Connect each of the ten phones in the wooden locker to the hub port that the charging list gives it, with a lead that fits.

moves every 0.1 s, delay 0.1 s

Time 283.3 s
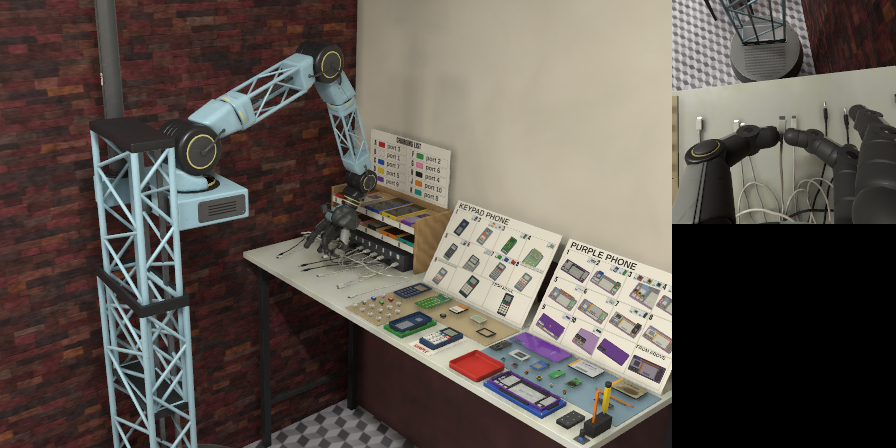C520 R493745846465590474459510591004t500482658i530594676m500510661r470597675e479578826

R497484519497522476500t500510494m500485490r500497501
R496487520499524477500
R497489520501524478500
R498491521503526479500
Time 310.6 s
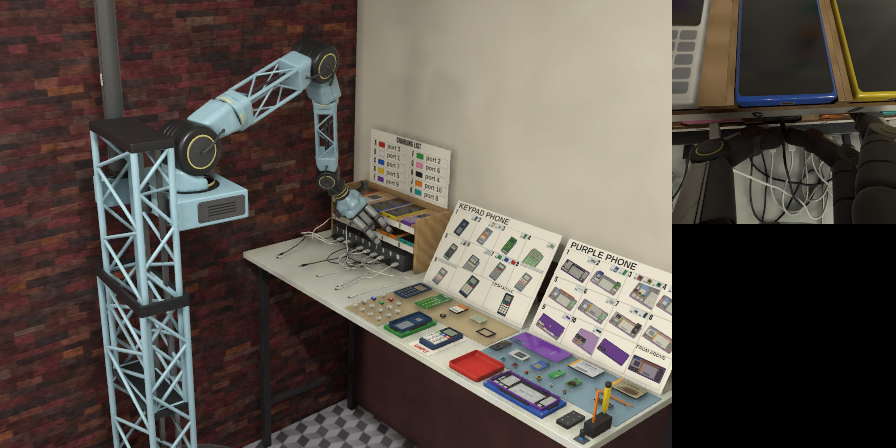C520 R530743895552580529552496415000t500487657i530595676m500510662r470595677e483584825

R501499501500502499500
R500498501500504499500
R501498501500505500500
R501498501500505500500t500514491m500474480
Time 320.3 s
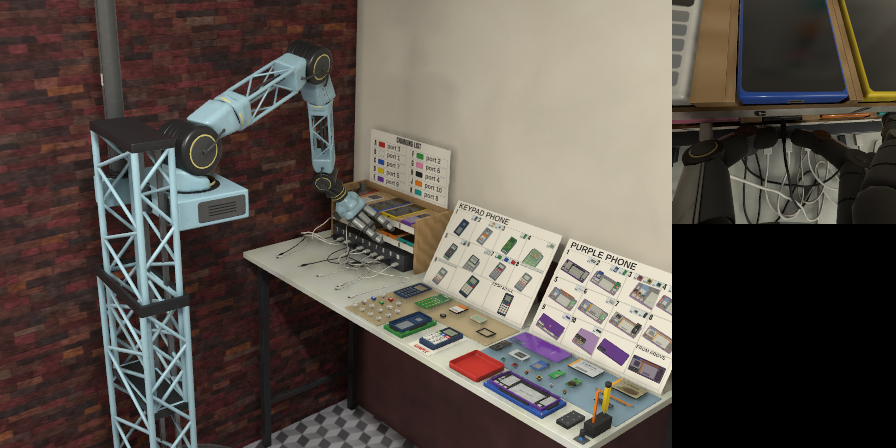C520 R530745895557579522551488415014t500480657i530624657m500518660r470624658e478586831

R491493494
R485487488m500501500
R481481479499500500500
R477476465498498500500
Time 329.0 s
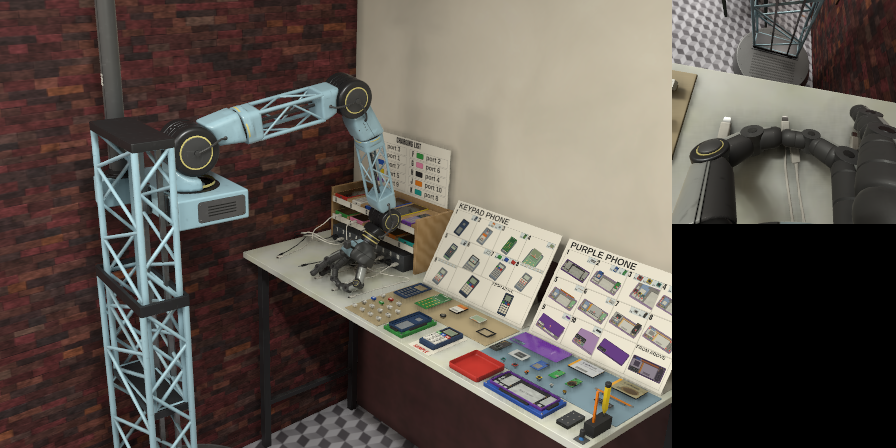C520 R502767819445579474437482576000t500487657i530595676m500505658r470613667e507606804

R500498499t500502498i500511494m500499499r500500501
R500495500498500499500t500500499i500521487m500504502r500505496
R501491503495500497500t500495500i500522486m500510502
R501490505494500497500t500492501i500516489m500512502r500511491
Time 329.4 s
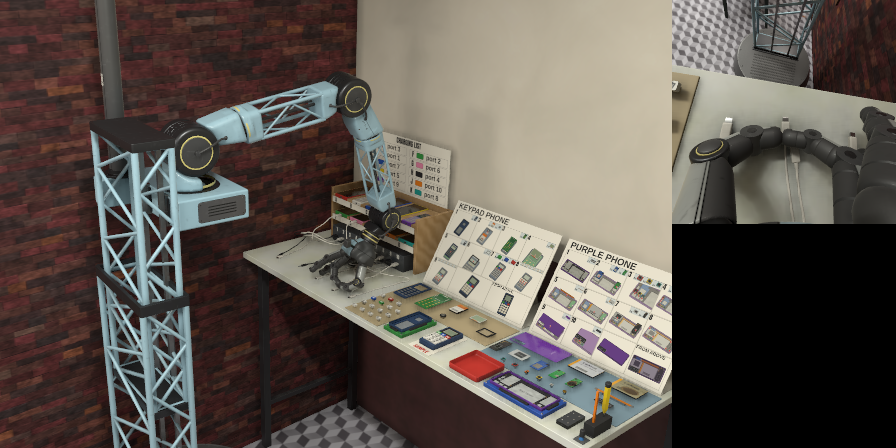C520 R503765819446579472437485576000t500486657i530613666m500510659r470616664e506604806

R500493505i500510492m500510501
R500498501498500499500t500495500i500507495
hold
hold
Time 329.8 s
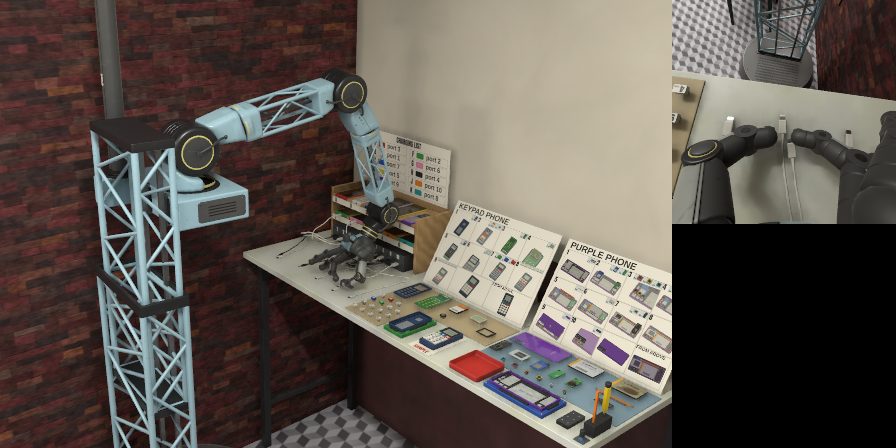C520 R503763820448579469437489577016t500479658i530624658m500519660r470624657e504603809

hold
hold
R498504499501497501500
R496507499502494501500
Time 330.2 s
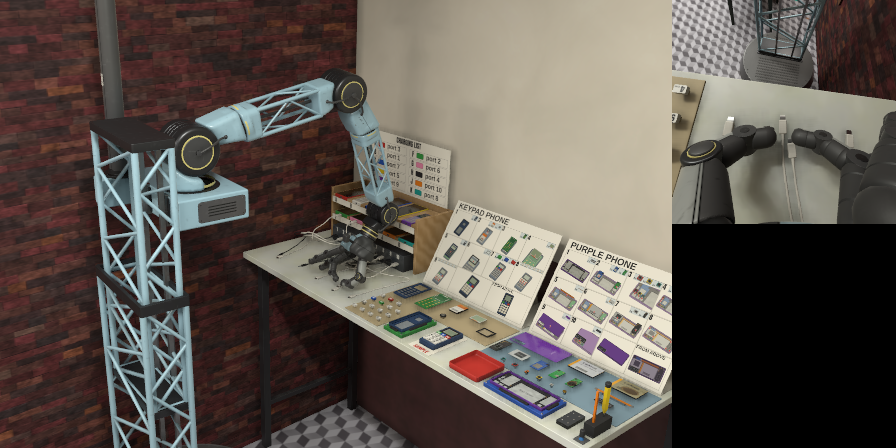C520 R503764820448579468436488576017t500479657i530625657m500519660r470624657e504604809

R496510499
R498509499
R500508499
R501505500t500502501m500498500
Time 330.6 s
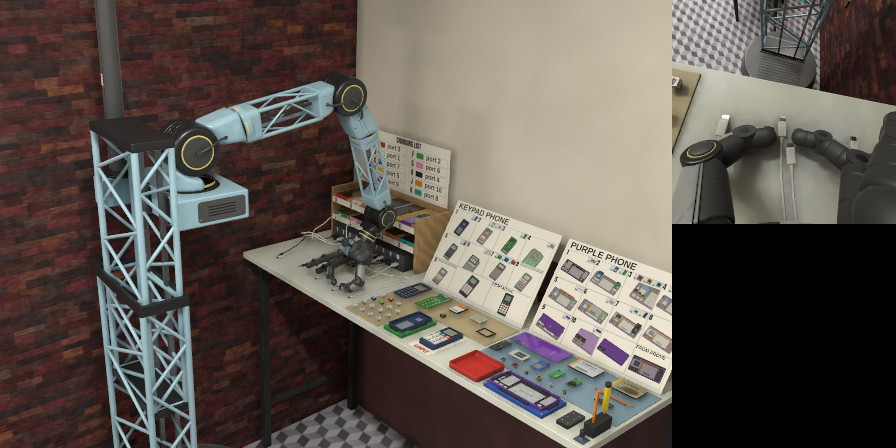C520 R502767819449579467433487573017t500479657i530625657m500519660r470624657e504606810

R500504501500500500500t500505501m500495500
Rm500495500
Rm500495500
R499503501t500502502m500495500
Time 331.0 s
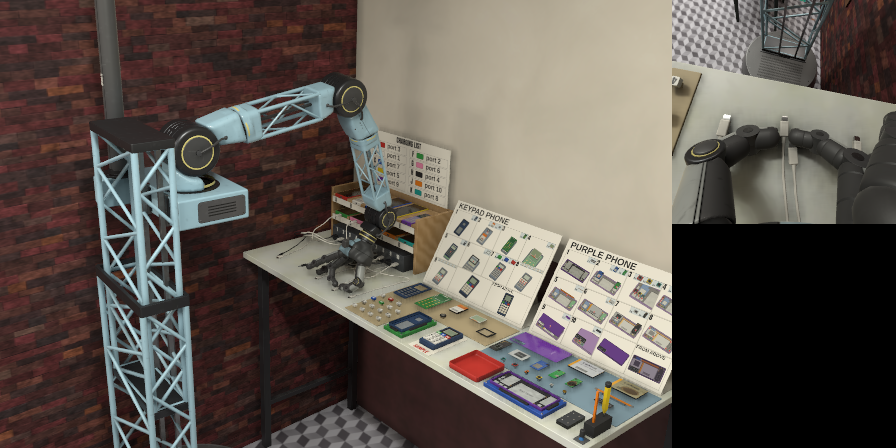C520 R502767819449579467433488573007t500484656i530625657m500514660r470624657e504607810

Rt500502502m500495500
Rt500499502m500499500
Rt500499500i500498501m500496497r500499501
Rt500501498i500495505m500493495r500493506
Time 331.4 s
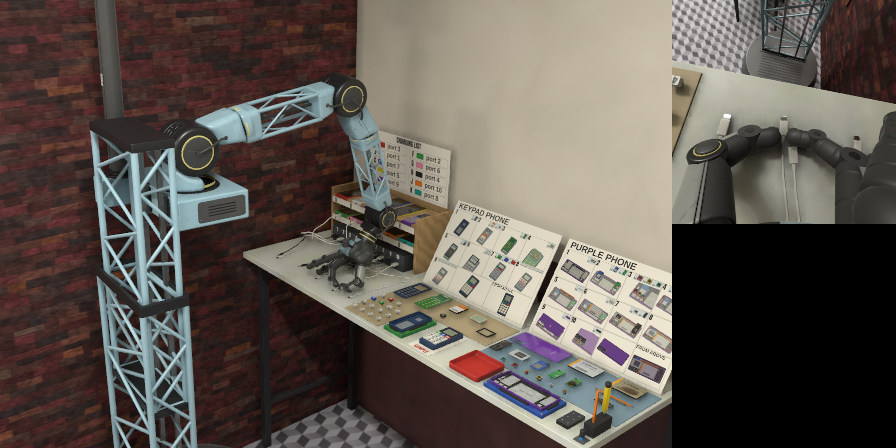C520 R502767819449579467433488573005t500484657i530624658m500513661r470624657e504607810

Rt500503498i500493506m500490494
Ri500492506m500491495r500492506
Rt500504499i500492506r500492506
Ri500492506r500492506
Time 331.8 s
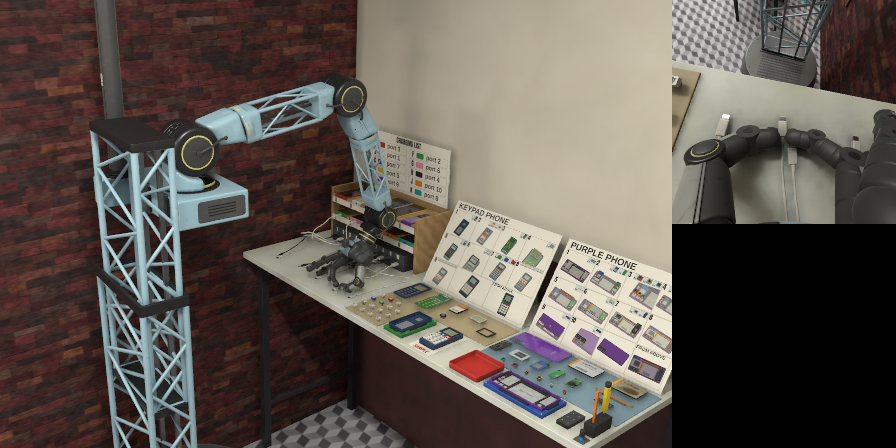C520 R502767819449579467433487573005t500483656i530615665m500512659r470619662e504607810

Rt500505499i500492505r500492506
Ri500492505m500492496
Ri500492505r500492506
Ri500492505
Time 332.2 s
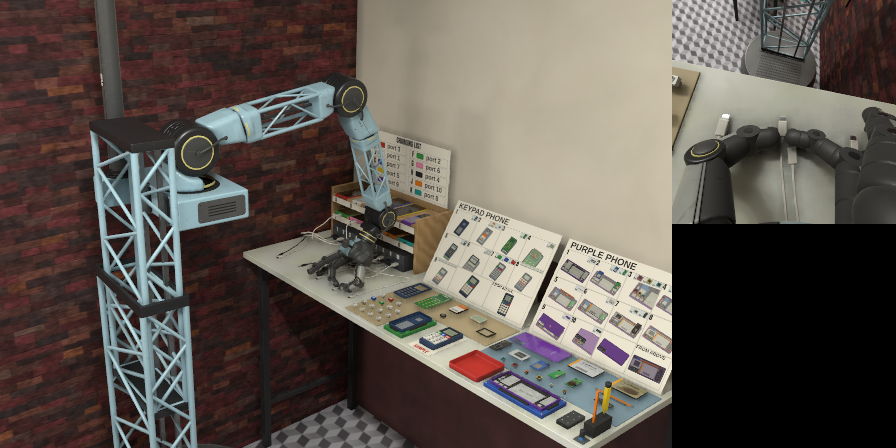C520 R502767820449579468433487573005t500483656i530606670m500512660r470618663e504607810

Ri500492504
R500502500t500508496i500496502m500488493r500492506
R500500500i500497501m500487492
R500497499t500509496i500497501m500486492
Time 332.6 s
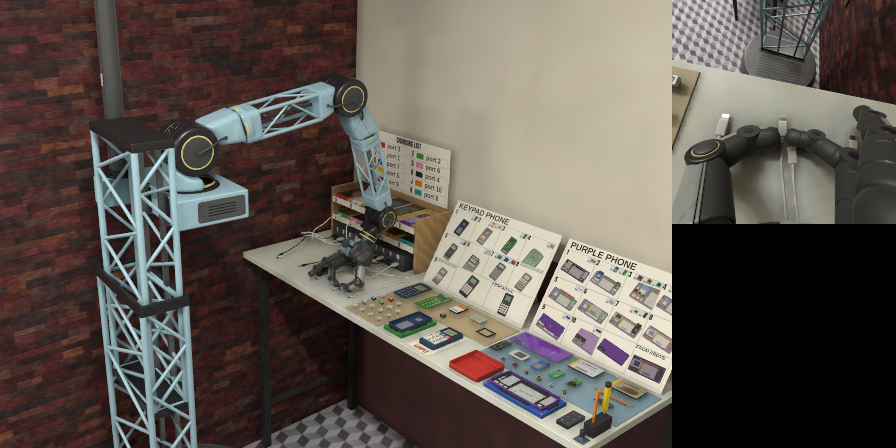C520 R502767820448579468433486573005t500483657i530598675m500512660r470616664e504606809

R500494499r500492506
R500485500497502494500i500498501r500492505
R499474502493505485500t500509495r500493505
R499466505490509477500t500508495m500487493r500495503
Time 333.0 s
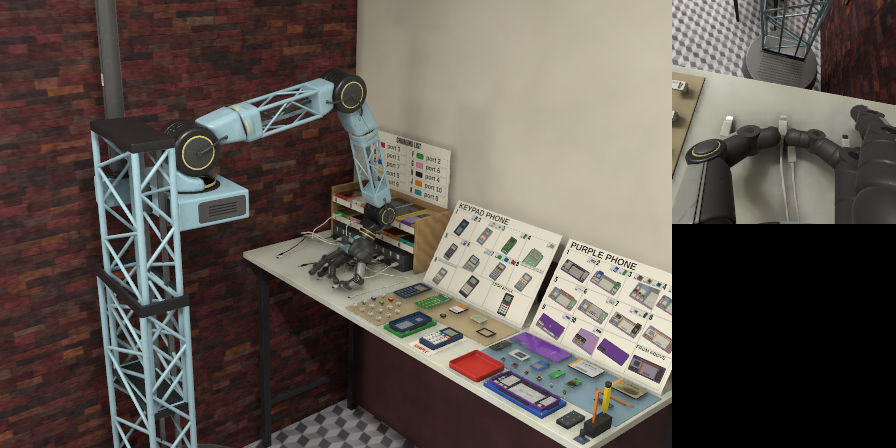C520 R502762819454582466435495576004t500484657i530595676m500512660r470608670e500599812

R499467508490512474500t500509495i500499500m500485492r500495503
R501469510491514473500r500499500
R503473511492515473500r500498501e448465532
R503477512495517473500r500497501
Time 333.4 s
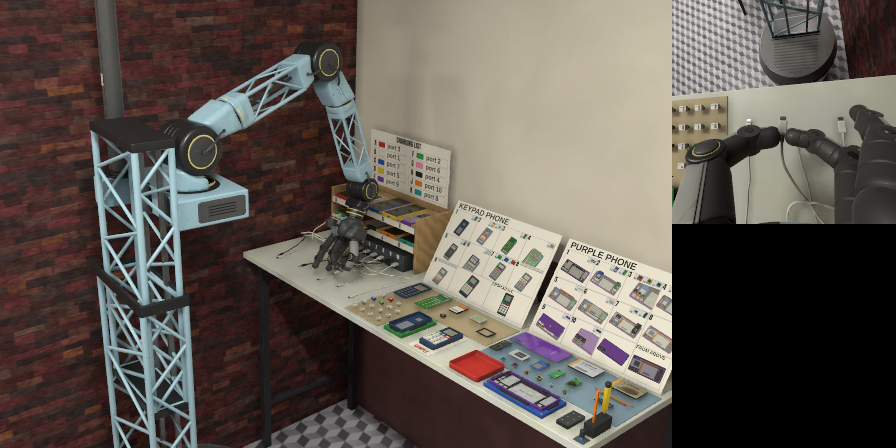C520 R503751822475589462451523584004t500484658i530594676m500511660r470604672e485584823

R503481512497518474500
R504483513499519475500r500496502e447483528
R504485514501520475500m500486492r500495502e450487525
R505487514504521476500e451491524
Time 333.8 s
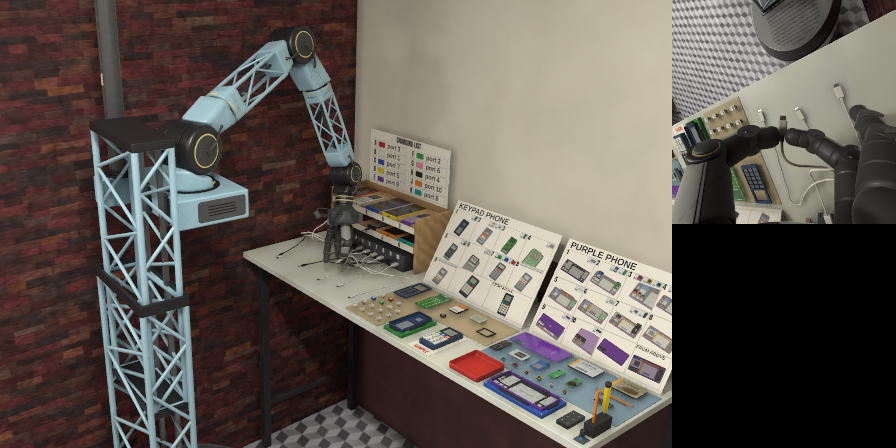C520 R506743828500592462490538592004t500484658i530594676m500511660r470599675e461574837

R506489515506523476500e452494523
R508490519510528474500r500498501
R509491521515533473500
R510493523520536473500
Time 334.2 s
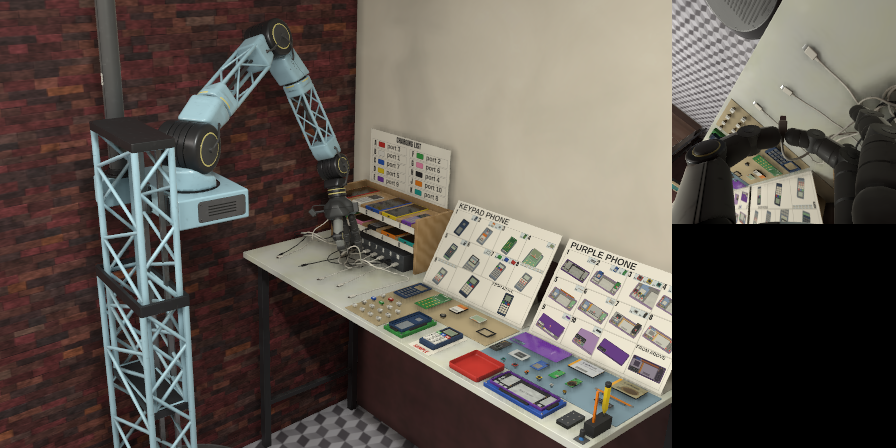C520 R509739835519593470537522590004t500484658i530594676m500511661r470595676e442572845

R511495522523537475500
R513497523525538479500
R513498523528539482500
R514500523530539485500
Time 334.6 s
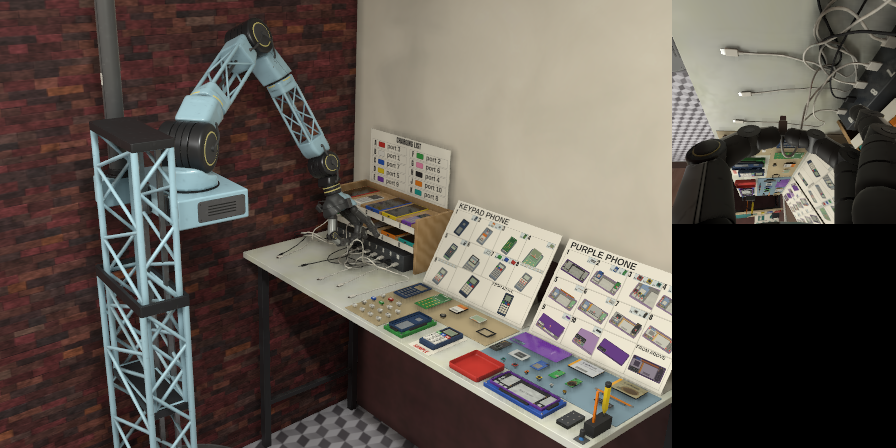C520 R515737845536592485579478557004t500484658i530594676m500511661r470595676e431573850

R514502522531538488500
R515503521532537491500
R515504520532535494500
R514504519531533497500e554490473
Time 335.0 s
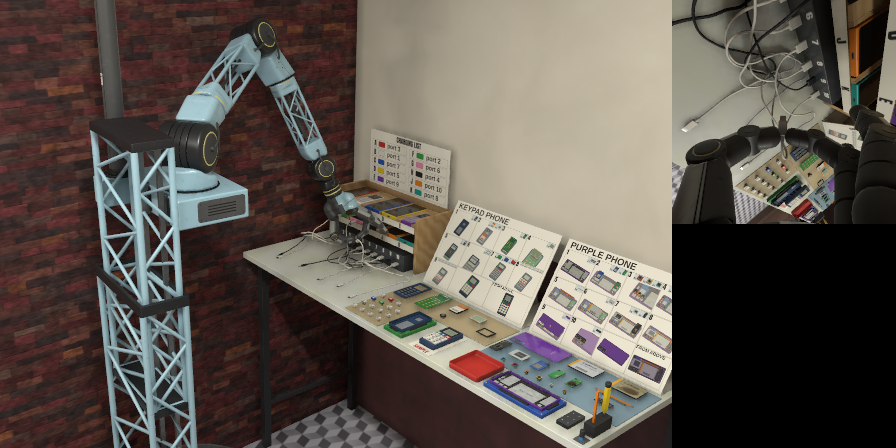C520 R521738853547588502588453497004t500484658i530594676m500511661r470595676e440571846

R513503519529530499500e551494474
R512504519528528501500e549499474
R513505518528527502500e550502473
R514506517528527503500e554505470
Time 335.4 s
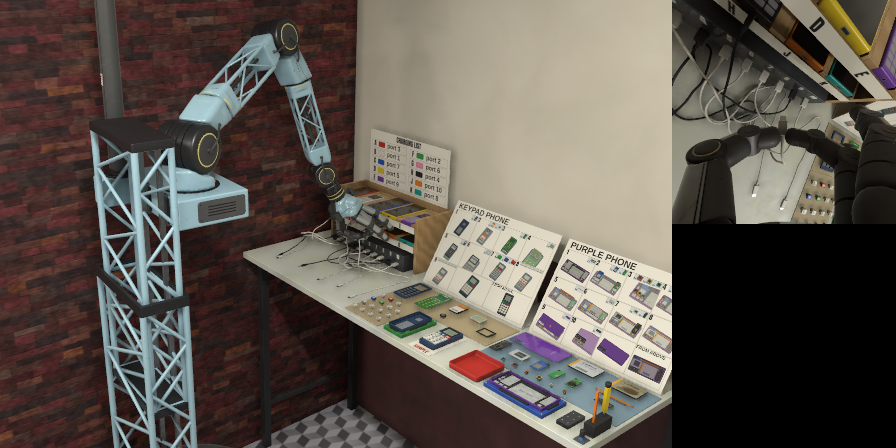C520 R526739861552584514575463446004t500484658i530594676m500511661r470595676e457571837

R515506517528526505500e558508466
R515507517527525506500
R518508518523520506500
R521509521514512503500
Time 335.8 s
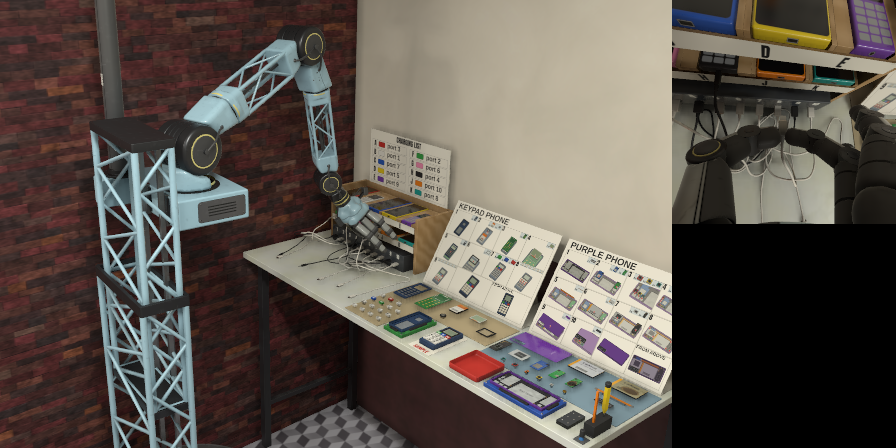C520 R531742867554581524554488417004t500484658i530594676m500511661r470595676e472573828

R520508520
R513505515
R508501507t500510494
R505500502t500507495m500490495r500499500
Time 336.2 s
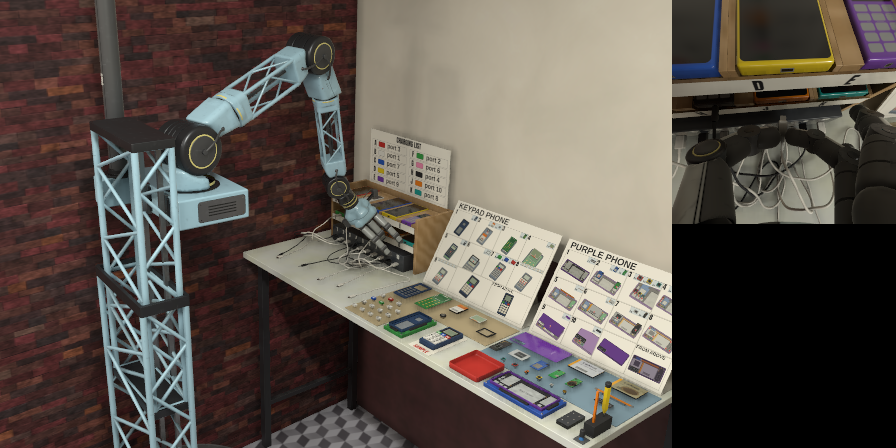C520 R538744874554580526548496413004t500484657i530594676m500511661r470595676e480579825

R503500502t500505497i500499501m500495498
R501500502
R501499501m500494497
Rt500504497i500501500
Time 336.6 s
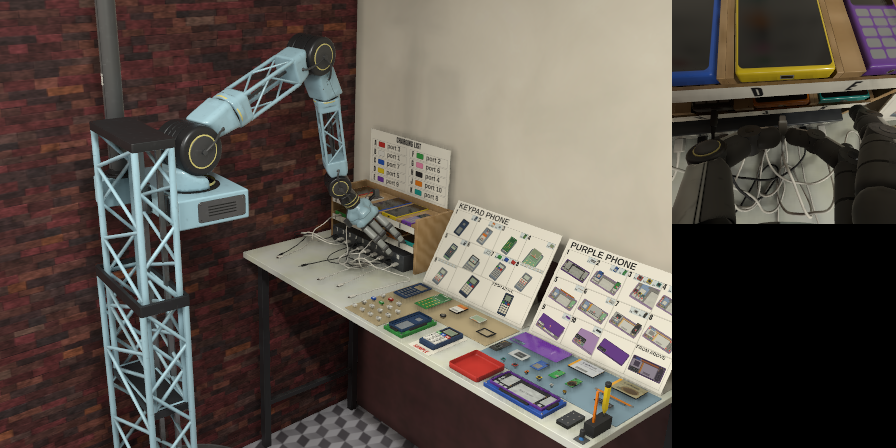C520 R539744874554580527549496413004t500484657i530594677m500512661r470594676e480579825

hold
hold
R502499502
R505498503500499501500
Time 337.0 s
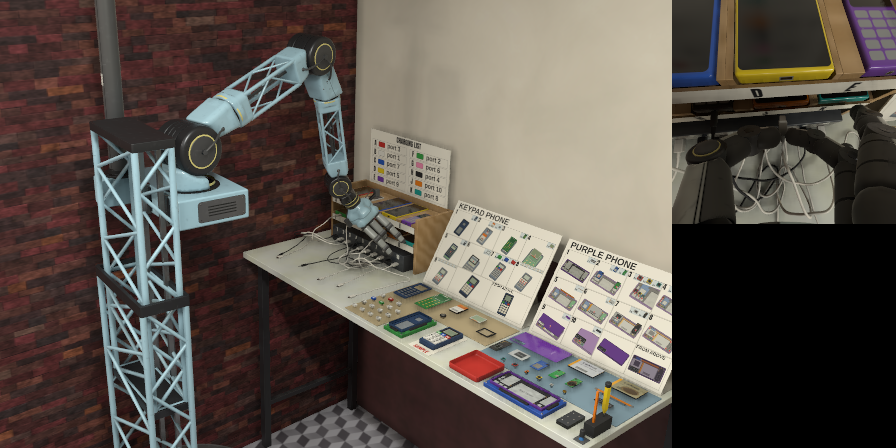C520 R539744874554580527549496413004t500484657i530595677m500512661r470594676e480579825

R506498504t500505497m500493496r500501500
R505500503
R503501502
R502501502
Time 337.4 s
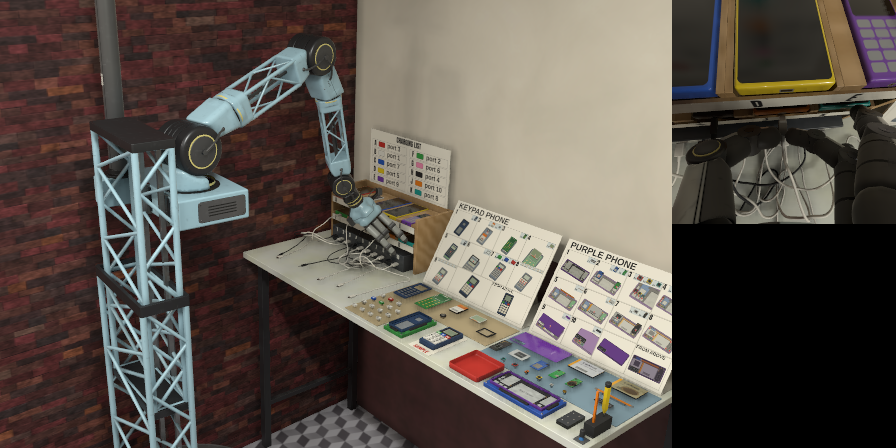C520 R542744876553580527550496413004t500484657i530595677m500512661r470595676e481580825

R502500501
R501499501
hold
hold
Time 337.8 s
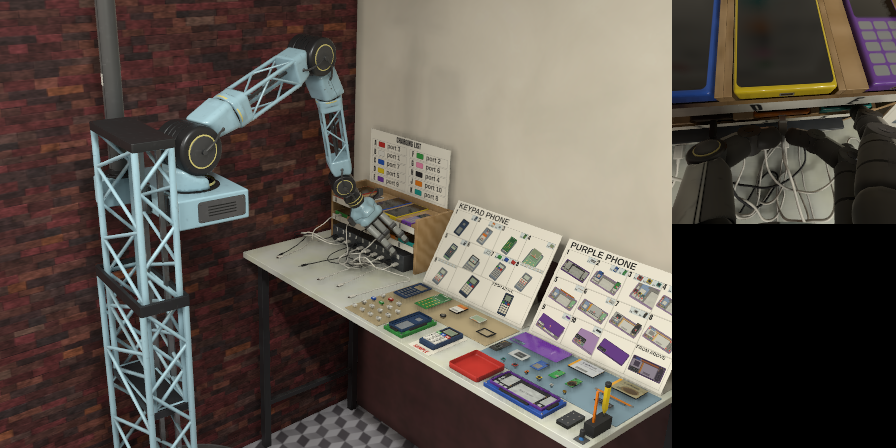C520 R542744876553580527550497413004t500484657i530595677m500512661r470595676e481580825

R501499500
hold
R501498500
hold
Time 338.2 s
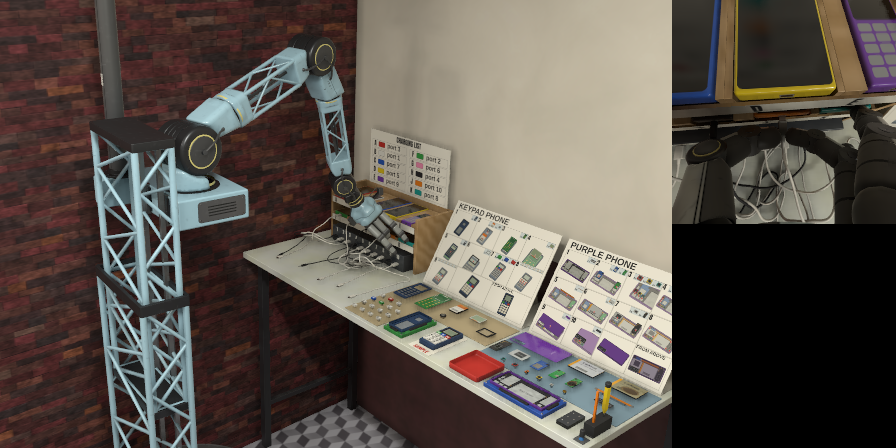C520 R542744876553580527550497413004t500484657i530595677m500512661r470595676e480580825

R501498501
hold
R501499501m500492496
R501500501
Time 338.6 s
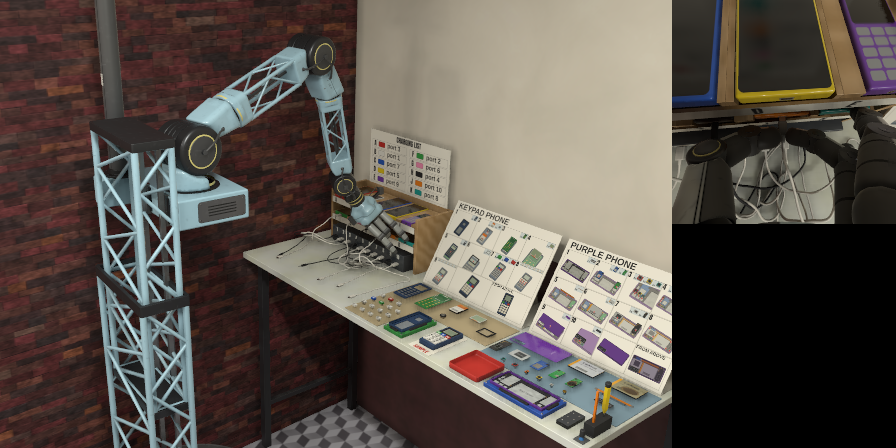C520 R543743876553580527550497413004t500484657i530595677m500512661r470595676e480579825

hold
R501500501t500506497m500491495
Rt500507497m500489494
Rt500508496m500487493
Rt500509495m500485491
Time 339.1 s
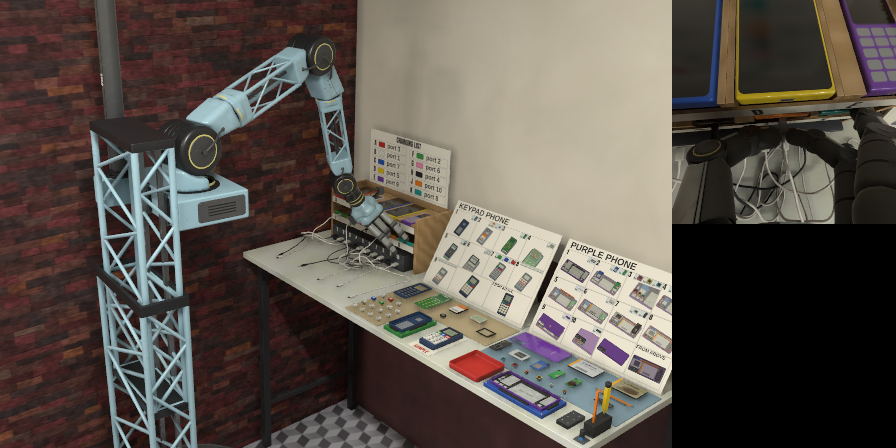C520 R543743876553580527550497413004t500485657i530595677m500512661r470595676e480579825

Rt500513492i500501499m500479486r500501499
Rt500515491i500500499m500475483
R501500501
R503500502500499500500r500499500
R504500502500498500500
R505500503
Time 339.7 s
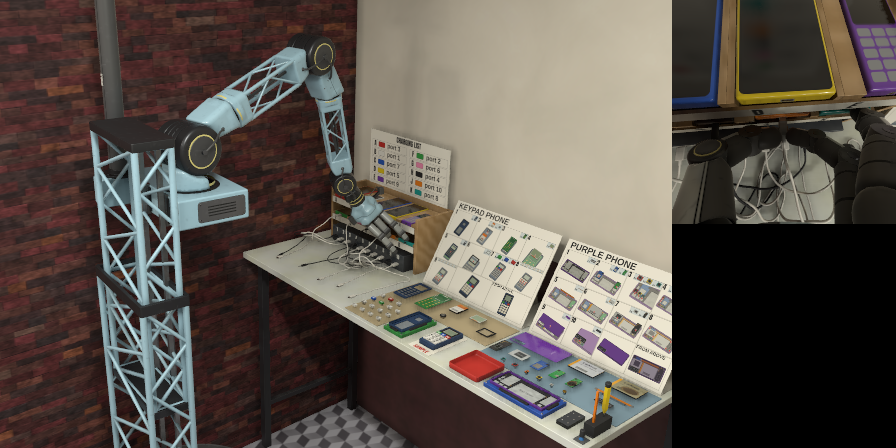C520 R543743877553580527550496413004t500485657i530595676m500512662r470595676e480580825

R506500503
R507500504500499499500
hold
R507500504
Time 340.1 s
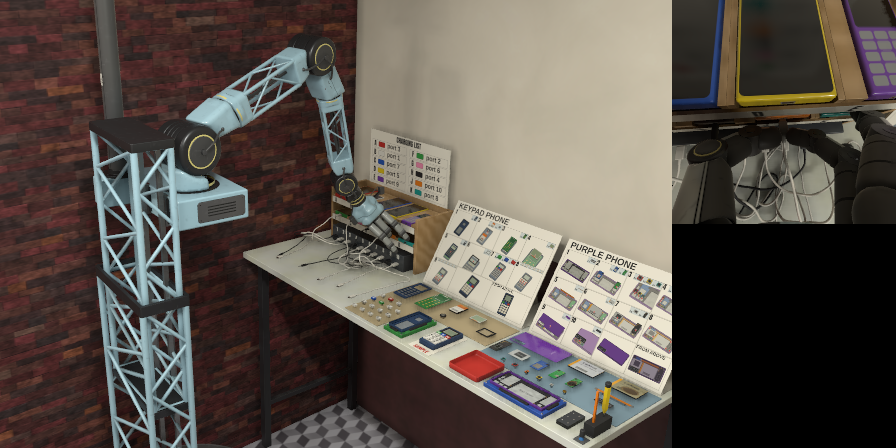C520 R543743877553580528552496414004t500485657i530595676m500513662r470594676e481580825

R506500503
hold
hold
hold
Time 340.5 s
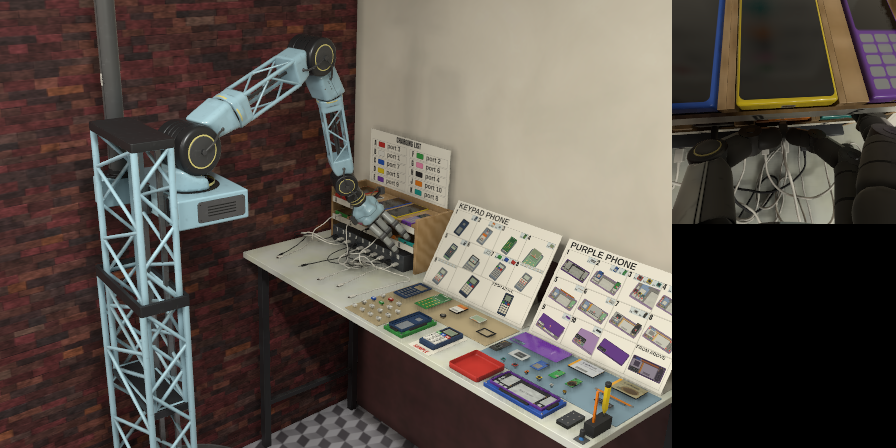C520 R544743877553580528551496414004t500485657i530596675m500512662r470594676e481580825

hold
R502500501500499500500
R500500500500500500500t500511494i500499501m500480487
R499500500t500504498i500499500m500492496
Rt500499500i500500499m500501500
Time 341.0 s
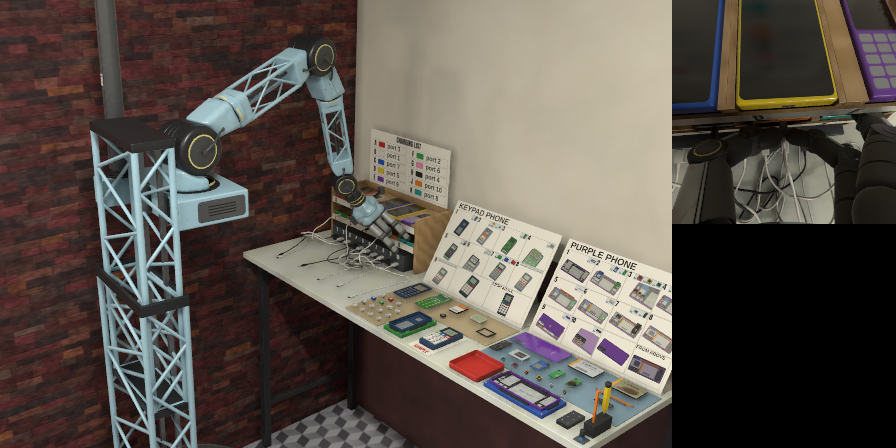C520 R544743877554580528550496414004t500485657i530595675m500512662r470594676e481580825

Ri500500499
Rt500499500i500501500
Rt500498500i500500501m500502500
Rt500496500i500502499m500504500r500504498
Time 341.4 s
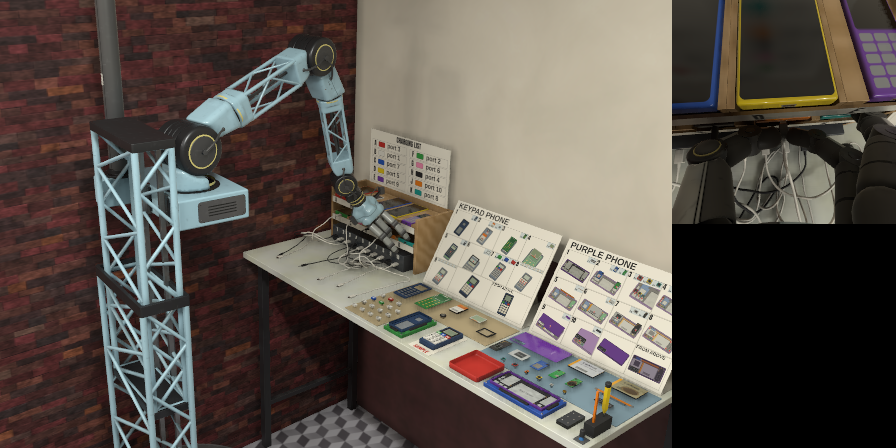C520 R544743877554580528550496414006t500484657i530596675m500513662r470594676e481580825

Rt500494500i500507496m500507499r500512494
Rt500496501i500516492m500505499r500516491
Ri500523487m500502499r500520488
Ri500517489
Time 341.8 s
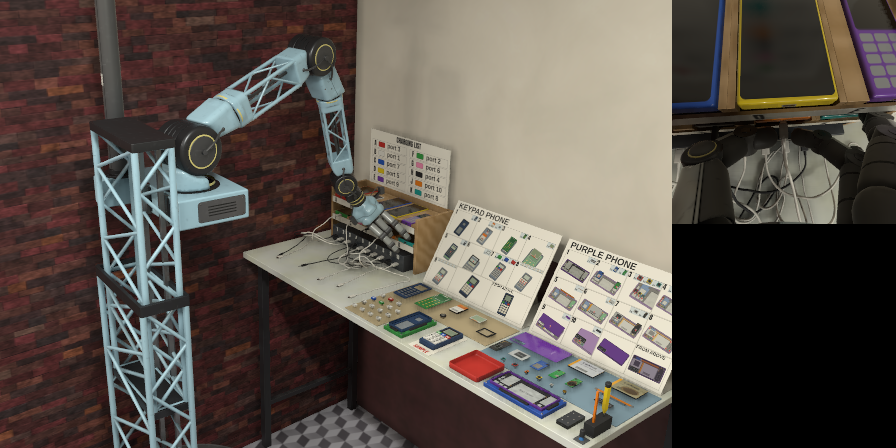C520 R544743877554580528551496414016t500479658i530612667m500519661r470610667e481580825

R499501497499500499500i500511491r500510493
R498503495497500498500r500508494
R497506496495500497500i500508493
R497507498494500497500r500504497
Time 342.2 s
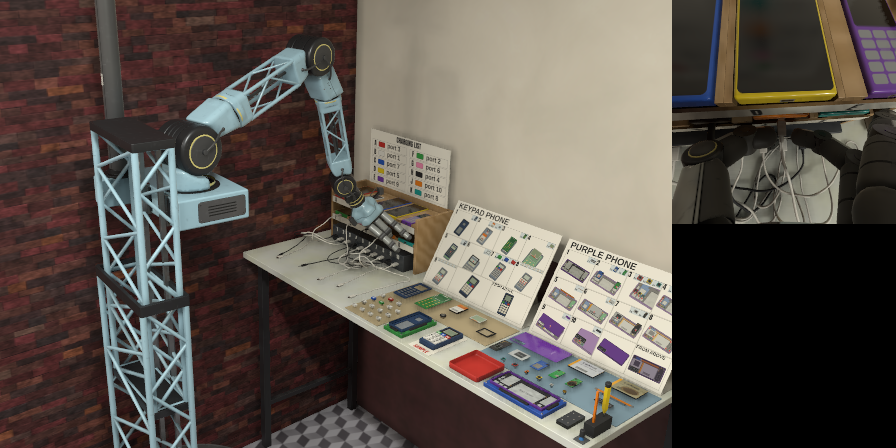C520 R543744876555580526551493414017t500479658i530618662m500519661r470622659e479580826

R498505500495500498500i500505496
Ri500502498
hold
hold
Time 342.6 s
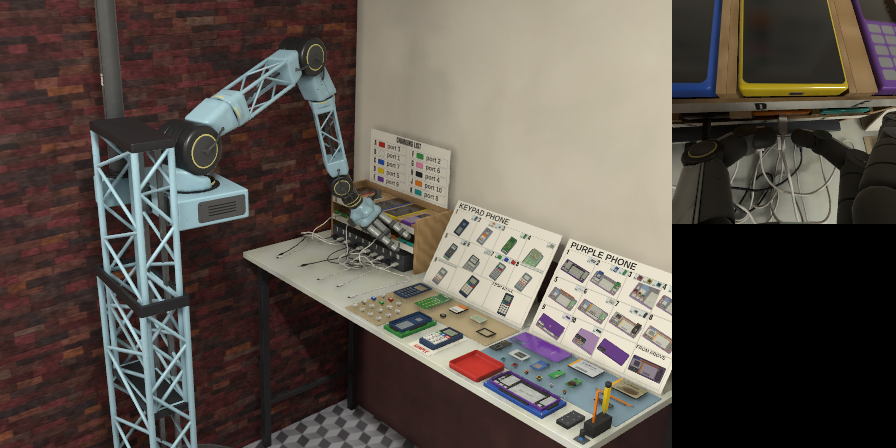C520 R543745876556580522550488415016t500479658i530624657m500519661r470625657e473582833

R500500500
hold
hold
R500500500t500504500m500496500
Rt500505500m500494500
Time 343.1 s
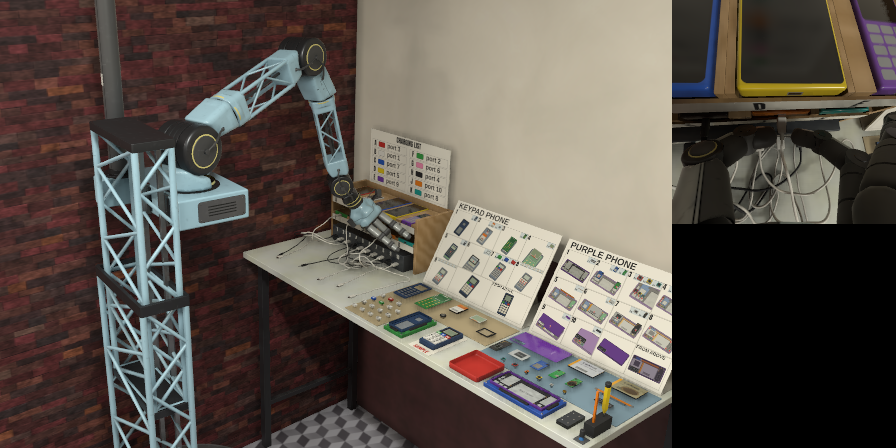C520 R543745876556580522550488415015t500480658i530625657m500518661r470625657e473582833

Rt500505500
R500501500t500504500m500494500
Rt500499500m500499499
R500500500t500503497i500497503m500492495r500498501
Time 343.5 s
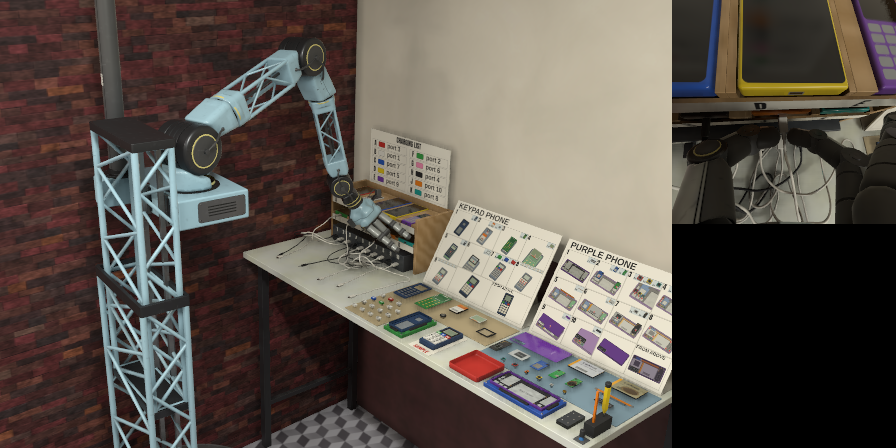C520 R543746876556580522550487415007t500483658i530625657m500513661r470625657e473582833

Rt500508494i500493506m500485490r500495504
Rt500512493i500493506m500481488r500493506
Rt500509494i500492506m500485491r500492506
Rt500510495i500492506m500484491r500492506
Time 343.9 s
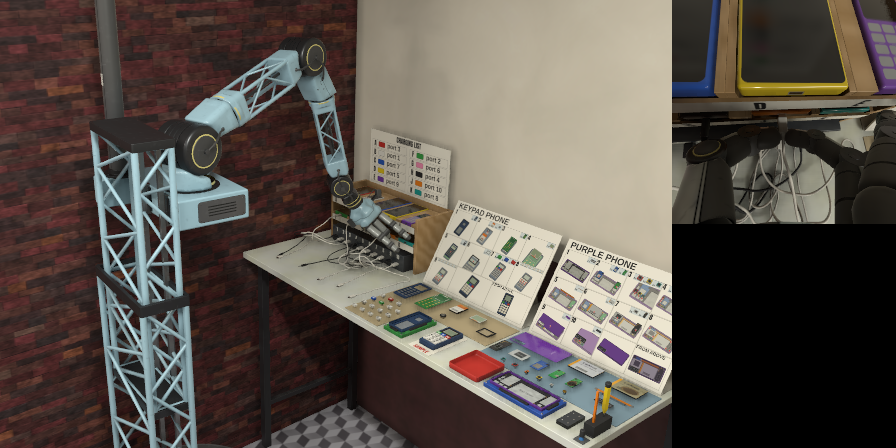C520 R543746876556580522550488415003t500484657i530617663m500511659r470617663e473582833

R501499501i500492506m500483491r500492506
Rt500510495i500492505m500483490r500492505
R503498502t500511494i500492505m500481489r500492505
R504498503t500513493i500492505m500479487r500492505
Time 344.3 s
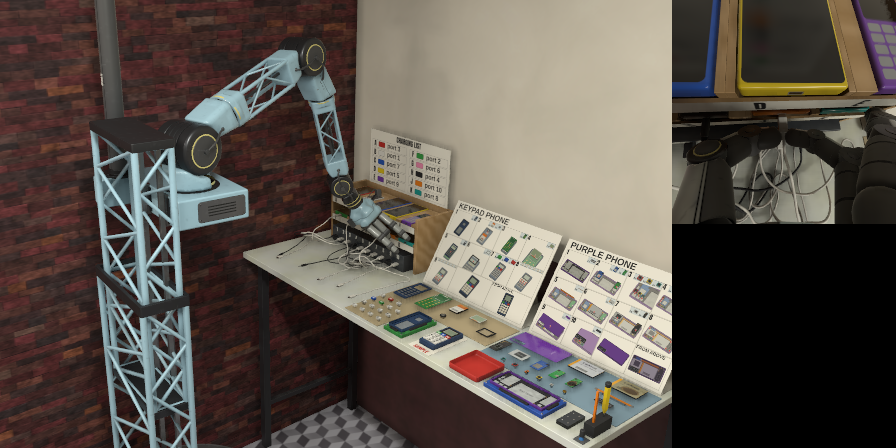C520 R543746876556580522550488415003t500485657i530607670m500511659r470607670e473582833

R505498504t500514492i500492504m500477485r500492505
R505498505
R506499506i500496502
R500500500500500500500i500495502m500476485r500499500
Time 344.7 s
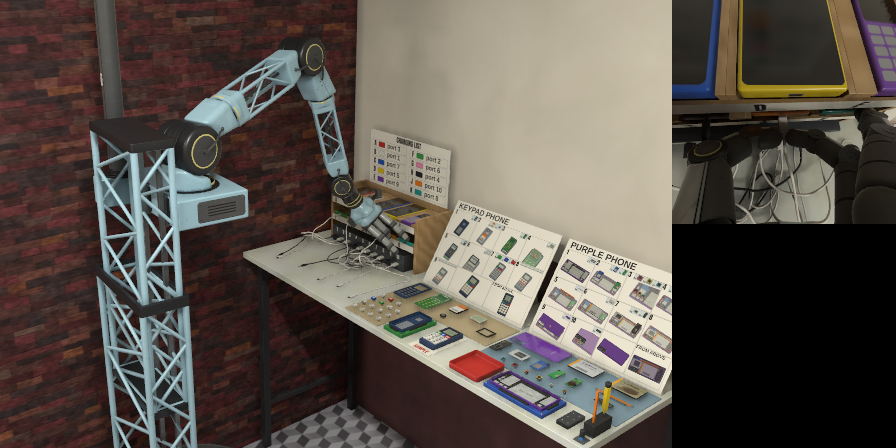C520 R543745876556580522551487415003t500485657i530599674m500512659r470600675e473582833

R500500500
Rr500499500
Rt500514492m500476484r500497501
R500499500
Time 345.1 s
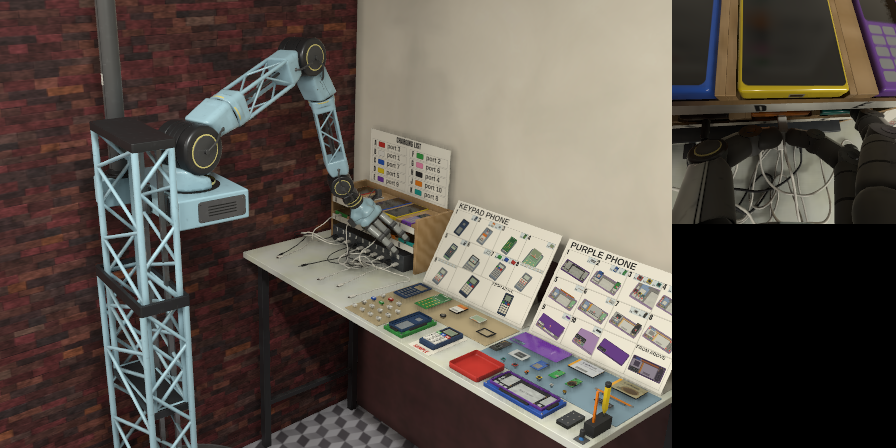C520 R543745876556580521551487415002t500485657i530595676m500511660r470597675e473582833

Rr500497501
R500499500
R500499500501500500500t500512493i500504498m500479487r500503498
Rt500506497i500515492m500490494r500516492
R500499500t500499500i500522487m500500499r500523487
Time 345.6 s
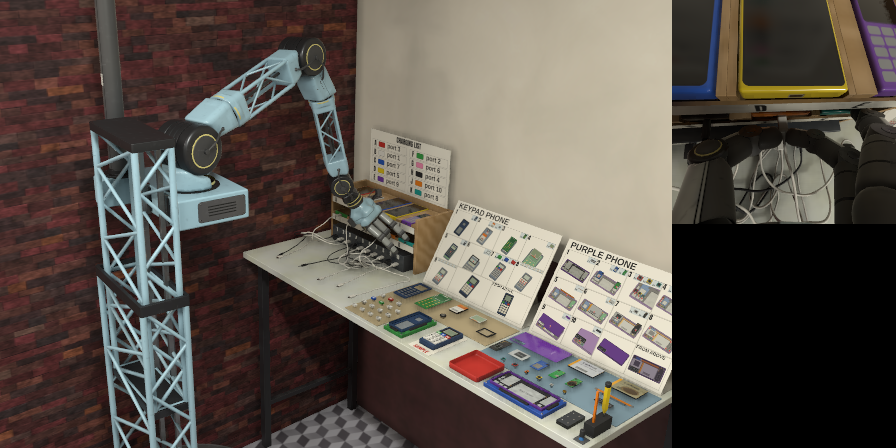C520 R543745876556580522550488414002t500485657i530597675m500511660r470597675e473582833

Rt500498501i500520487m500503500r500520487
Ri500515489m500503500r500512491
Rt500499500i500510492m500502500
Rr500505496
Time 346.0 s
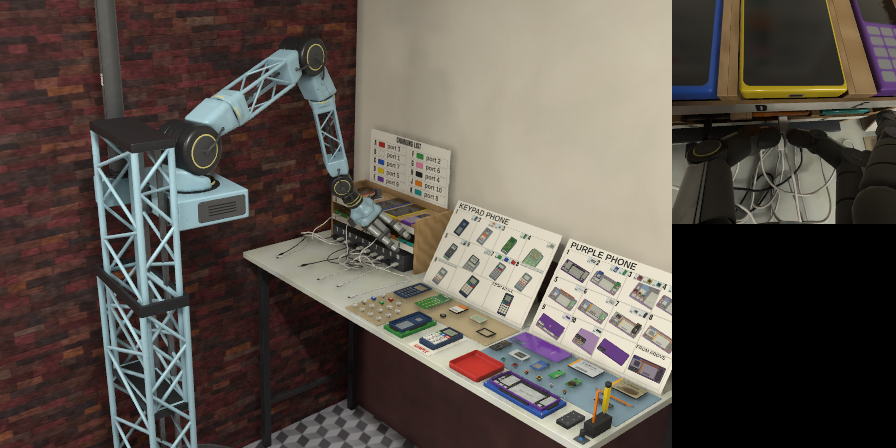C520 R543745876556580522550488415007t500484658i530622659m500514660r470620661e474582832

R499499500r500505496
hold
Rm500499500
hold
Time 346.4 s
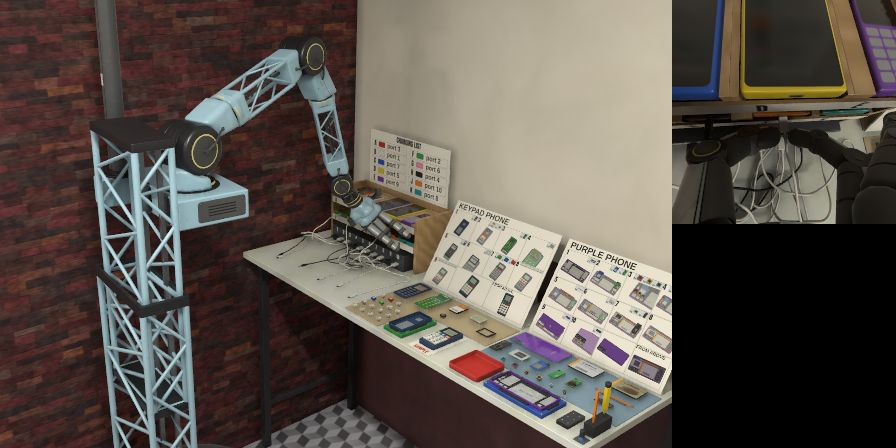C520 R543745876556580522550488415008t500483658i530625657m500515660r470624658e473582832

hold
hold
R500500500
R501501501499500499500
R502501502
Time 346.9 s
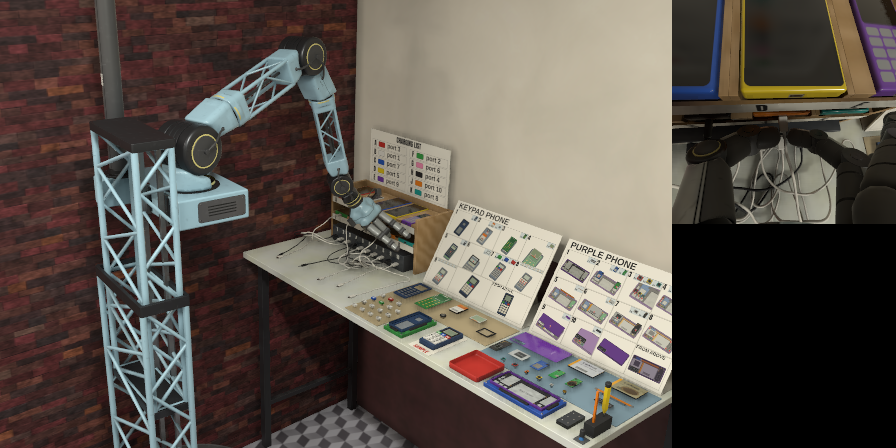C520 R543745876556580522550488415007t500483658i530625657m500514660r470625657e473582833

R502501503499500500500
R504500502
R504500502
R504500502t500501500
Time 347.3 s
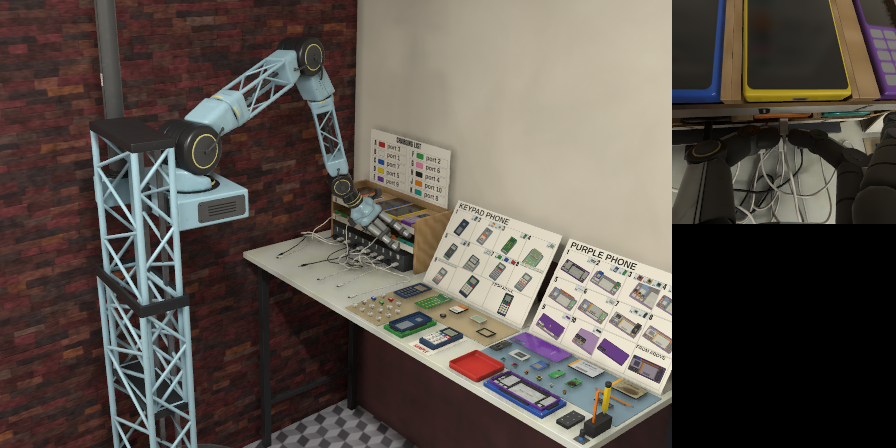C520 R544745877557580521551487415008t500483658i530625657m500515661r470625657e472583834

R503500502m500499499
R503499501
Rm500498499
R502499501m500498499
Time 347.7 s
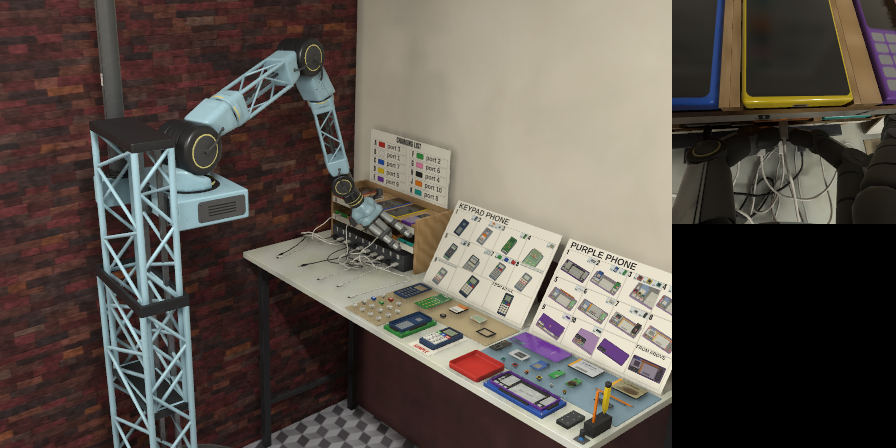C520 R544745878557580521550487415009t500483658i530625657m500516661r470625657e472583834

hold
Rm500497498
hold
R501500500m500497499
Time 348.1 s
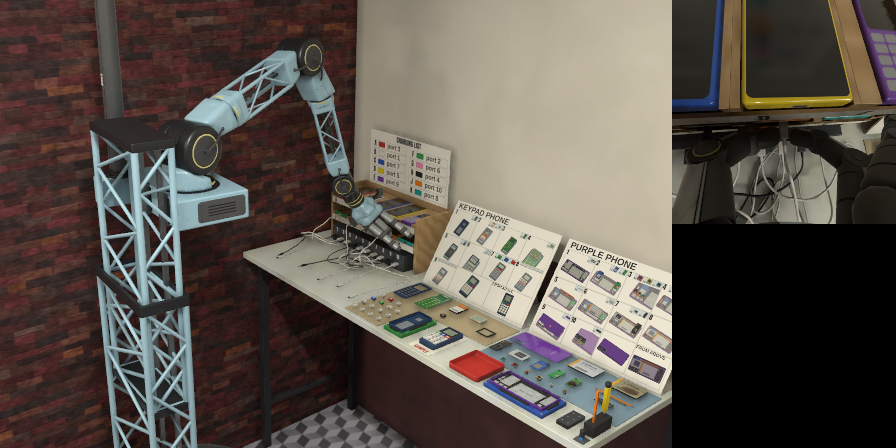C520 R544745878557580521550487414008t500483658i530625657m500515660r470625657e472583834

R500500500499500499500t500500501i500499501m500499499
R497498498t500496500m500503499
R493494496t500495500
R486488490t500495500m500503499
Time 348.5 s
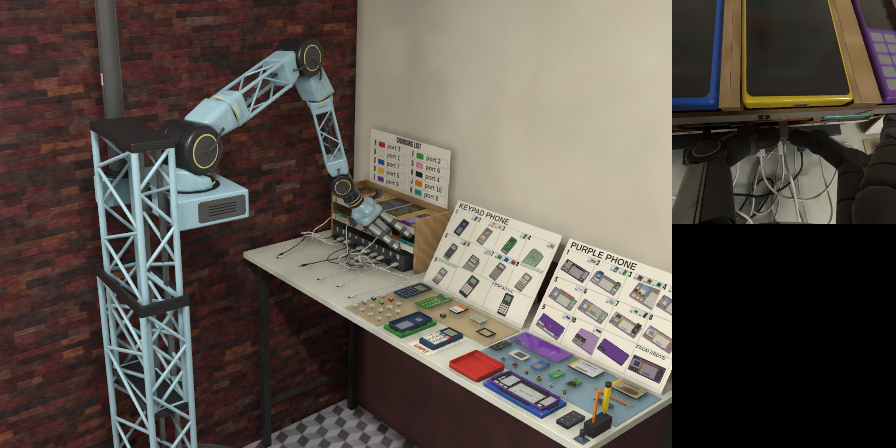C520 R544745877557579520550486414010t500482658i530624657m500516660r470625657e471583835

R480482483t500497500m500502501
R474477474498497500500t500499500
R470474466495493499500i500501499
R473478466486483496500
